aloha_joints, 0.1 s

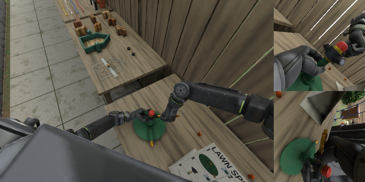R joints 71 24 -105 89 103 -69 -156, 399 -20 162, 10 52 -85, -88 -36 -32, 0, tips 18 37 102, 14 44 105, 6 38 53, -8 36 47, -18 35 43. L joints 3 20 -33 62 143 -52 -46, 390 39 99, -19 -98 -4, -98 19 -1, 16, tips 13 -25 104, 20 -54 105, 6 -54 105, -9 -36 47, -18 -35 43. Torso joints 911. Base. Camera 123 22 769, 52 19 -83, 33 -94 0
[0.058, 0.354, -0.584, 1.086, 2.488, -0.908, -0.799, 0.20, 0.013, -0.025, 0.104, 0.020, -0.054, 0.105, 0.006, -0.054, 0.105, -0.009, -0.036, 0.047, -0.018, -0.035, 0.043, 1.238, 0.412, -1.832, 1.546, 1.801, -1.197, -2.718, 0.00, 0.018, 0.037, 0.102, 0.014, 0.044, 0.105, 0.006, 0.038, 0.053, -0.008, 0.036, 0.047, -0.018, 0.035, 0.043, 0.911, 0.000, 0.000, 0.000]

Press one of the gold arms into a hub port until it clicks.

[0.057, 0.354, -0.582, 1.082, 2.490, -0.912, -0.802, 0.01, 0.015, -0.044, 0.097, 0.018, -0.042, 0.102, 0.004, -0.045, 0.102, -0.009, -0.036, 0.046, -0.018, -0.035, 0.043, 1.242, 0.414, -1.832, 1.555, 1.796, -1.196, -2.720, 0.00, 0.018, 0.035, 0.102, 0.014, 0.044, 0.104, 0.006, 0.038, 0.053, -0.008, 0.035, 0.047, -0.018, 0.035, 0.043, 0.912, 0.000, 0.000, 0.000]
